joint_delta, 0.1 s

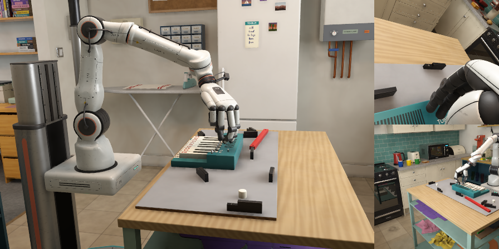R joints -10 0 114 -57 61 61, 587 -15 100, -2 -3 -100, 69 -72 1, 21, tips 21 45 177, 34 87 178, 9 87 178, -14 57 93, -30 57 83. Torso joints 409. Base. Camera 766 -1240 434, -24 94 -22, 97 24 -3

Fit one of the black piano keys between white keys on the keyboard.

R527507492606359353501t500500500i500500500m500500500r500500500l500499502 B500500500
